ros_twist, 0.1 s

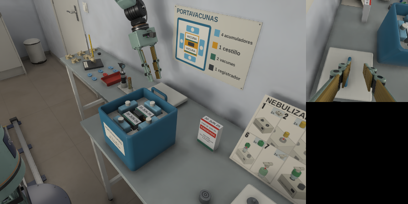R 853 -136 183, -2 -43 -90, -100 0 2, 41. Camera 251 -875 712, 50 63 -59, 77 -63 -2

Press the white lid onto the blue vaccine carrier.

twist: {linear: {x: 0.082, y: 0.024, z: -0.165}, angular: {x: 0.00, y: 0.00, z: 0.00}}
gripper: {position: 0.041}
